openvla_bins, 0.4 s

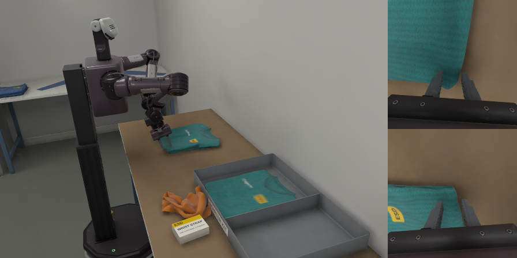R -156 98 1786, 29 84 46, -91 39 -16, 35. L -222 18 1975, 29 84 46, -91 39 -15, 34. Base. Camera 1645, -5 -91 -40

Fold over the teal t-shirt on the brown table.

126 125 126 128 128 128 80 126 125 126 128 128 128 80 128 128 128
